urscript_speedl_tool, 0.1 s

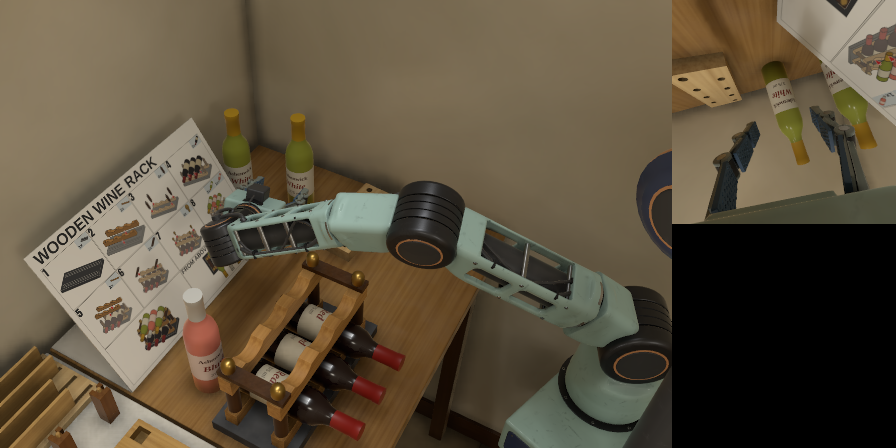R -105 922 1017, 23 41 88, -95 -7 29, 80. Base. Camera 1070, 0 71 71, 100 0 0

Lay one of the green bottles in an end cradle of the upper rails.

speedl(in_tool([0.038, 0.001, 0.047, -0.04, -0.16, -0.26]), a=5)
rq_move(107)
set_base([0.000, 0.000, 0.00])
